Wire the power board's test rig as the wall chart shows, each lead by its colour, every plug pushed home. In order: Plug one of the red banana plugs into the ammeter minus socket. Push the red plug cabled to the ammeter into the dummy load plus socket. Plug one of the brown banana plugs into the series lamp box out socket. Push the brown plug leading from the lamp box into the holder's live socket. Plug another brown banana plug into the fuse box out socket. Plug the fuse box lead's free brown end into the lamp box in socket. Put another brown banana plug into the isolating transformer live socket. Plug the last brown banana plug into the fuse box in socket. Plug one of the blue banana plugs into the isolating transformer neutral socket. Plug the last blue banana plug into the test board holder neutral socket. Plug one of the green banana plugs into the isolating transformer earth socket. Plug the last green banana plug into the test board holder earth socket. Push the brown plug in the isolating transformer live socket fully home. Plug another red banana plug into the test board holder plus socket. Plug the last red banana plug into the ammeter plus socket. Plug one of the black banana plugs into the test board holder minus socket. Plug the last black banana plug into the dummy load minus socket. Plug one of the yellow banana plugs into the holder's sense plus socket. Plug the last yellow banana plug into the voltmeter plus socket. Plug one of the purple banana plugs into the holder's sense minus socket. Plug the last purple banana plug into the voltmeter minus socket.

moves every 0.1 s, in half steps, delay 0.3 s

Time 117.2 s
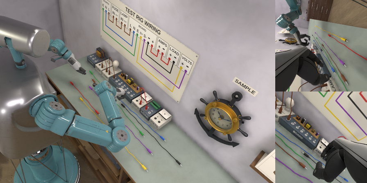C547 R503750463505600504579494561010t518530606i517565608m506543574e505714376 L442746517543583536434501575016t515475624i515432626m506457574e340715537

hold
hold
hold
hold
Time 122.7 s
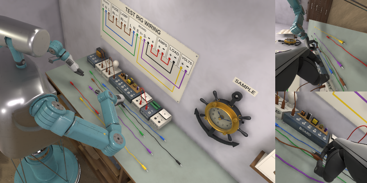C547 R501768470495599515579495561001t518535606i519556607m506544565e500724376 L439748514542583537434500575016t515475624i515432626m506457574e337715537

R463432542529496524500
R461434542529496524500
R458440545527496523500
R458446547527496523500e497508522
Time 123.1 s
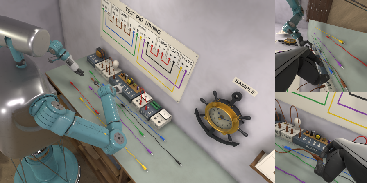C547 R493753479478592534578496562001t518535606i519556607m506544565e501722376 L439748514542583537434500575016t515475624i515432626m506457574e337715537

R457450549529496524500
R455454551529494524500
R455456551527494523500
R457458551527496523500
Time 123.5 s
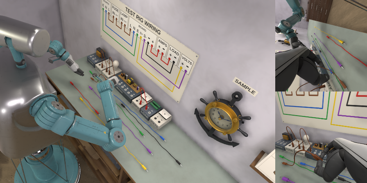C547 R484740490463578551577496564001t518535606i519556607m506544565e500723380 L439748514542583537434500575016t515475624i515432626m506457574e337715537

R460456546524498520500
R469454536519498515500
R480452522514498510500
R489456512e504488517
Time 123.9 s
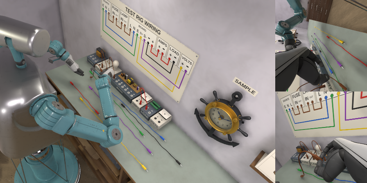C547 R474730501449559563575496566001t518535606i519556607m506544565e497728387 L439748514542583537434500575016t515475624i515432626m506457574e337715537

R495466503e509484513
R500478500502500500500e506488508
R500488500
hold
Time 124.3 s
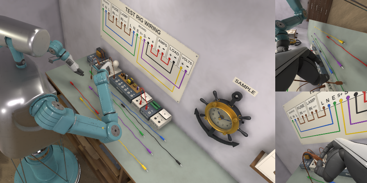C547 R470720506445550567575495566001t518534606i519556608m506544565e495729393 L439748514542583537434500575016t515475624i515432626m506457574e337715537

hold
hold
hold
hold
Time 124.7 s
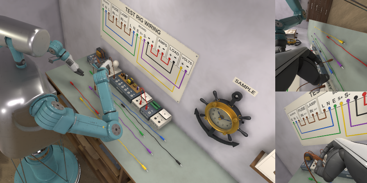C547 R469717506445550567575495566001t518534606i519556608m506544565e496727394 L439748514542583537434500575016t515475624i515432626m506457574e337715537

hold
hold
hold
hold
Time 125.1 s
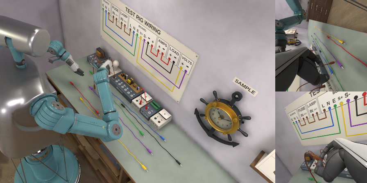C547 R469717506445550567575495566001t518534606i519556608m506544565e496727394 L439748514542583537434500575016t515475624i515432626m506457574e337715537

hold
hold
hold
hold
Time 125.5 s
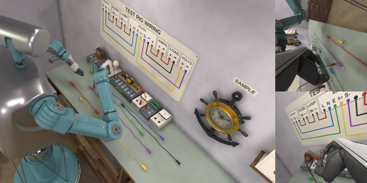C547 R469717506445550567575495566001t518534606i519556608m506544565e496727394 L439748514542583537434500575016t515475624i515432626m506457574e337715537

hold
hold
hold
hold
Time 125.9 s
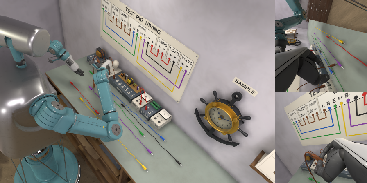C547 R469717506445550567575495566001t518534606i519556608m506544565e496727394 L439748514542583537434500575016t515475624i515432626m506457574e337715537

hold
L513512497496500499500i500502499
L529524493493500496500t501494499i501508498m500500499
R502500500 L547540487487498495500t500498500i500502500m500500501
L559554486483498494500t501494499i501506499m500500499
L561560486483500494500t501485496i502514496m500500497
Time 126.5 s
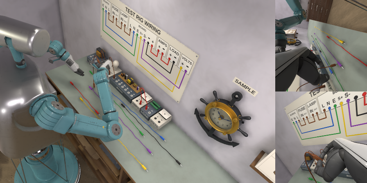C547 R469717506445550567575495566001t518534606i519556608m506544565e496727394 L440749513542583536434501575016t515475624i515432625m506457574e338716536

L555558493487500493500t500501501i500498501m500500501
L541550500m500500502
L530540505t499509502
L519530507500500500500i499496500
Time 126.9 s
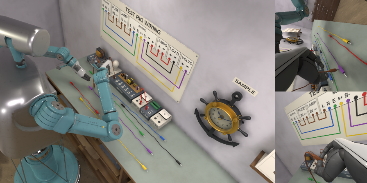C547 R470717506445550567575495566001t518534606i519556608m506544565e496727394 L451759510545585527434512574003t516467623i516441624m506457573e346725533

L515524506
L509518504
L505512503
hold
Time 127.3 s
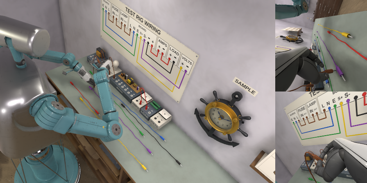C547 R470717506445550567575495566001t518534606i519556608m506544565e496727394 L458768511547585524434515574012t515472624i516435626m506457575e351730530

hold
hold
hold
L502500500501500504500t500495500i500504500
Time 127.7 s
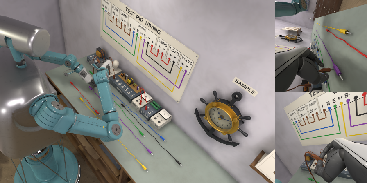C547 R470717506445550567575495566001t518534606i519556608m506544565e496727394 L460771511547585524434515574012t515473624i515434625m506457575e352731530

L502498500501500506500
Li500504500
Rt501503499i500496499 Lt500496500i501505500
hold
Lt500496500i501505500
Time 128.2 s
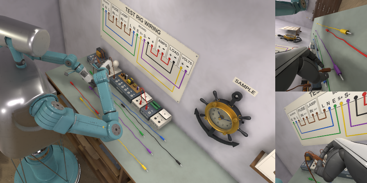C547 R470717506445550567575495566001t518534606i519556608m506544565e496727394 L460771511545586525434513574008t515469624i515436625m506457575e354731530

Lt500496500i500505500
Lt500499500i500501500
Lt500495498i500505498m500500499
Lt501490496i502510496m500500497
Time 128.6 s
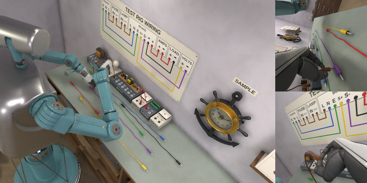C547 R470717506445550567575495566001t519534606i519556608m506544565e496727394 L460771511545586525434513574002t515466624i516441626m506457575e354730530

Lt501488495i502512495
Lt501488496m500500497
Lm500500497
Li502511496m500500497
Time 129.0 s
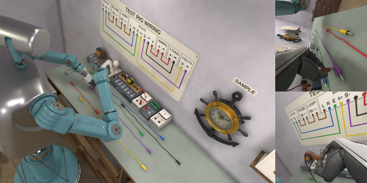C547 R470717506445550567575495566001t519534606i519556608m506544565e496727394 L460771511545586525434513574000t515465624i516443625m506456573e354730530

Lm500500497
hold
R500502502498502500500 L499494504m500500497
R499508506 L498486510502500500500
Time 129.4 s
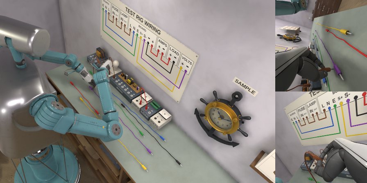C547 R470717506445550567575495566001t519534606i519556608m506544565e496727394 L460771511545586525434513574000t515464624i516443625m507456570e354730530

R497514512500506502500 L495474519m500500497
R498522516500508502500 L493464529504500501500
R498528518500510500500 L487460544506500501500m500500497
R497532522500512500500 L484464558506500501500
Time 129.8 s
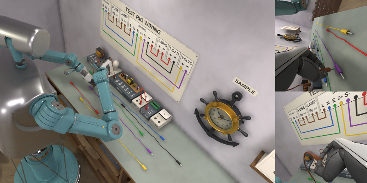C547 R470718506445550567576495565001t519534606i519556608m506544565e496728394 L460769512544586525434513574000t515464624i516443625m507456566e353730531

R497534522500514502500 L481472569506502501500
R496532524500514502500 L481478578506500501500
R496532524500514502500 L480480582506500501500
R499532522500512502500 L478482581506500501500
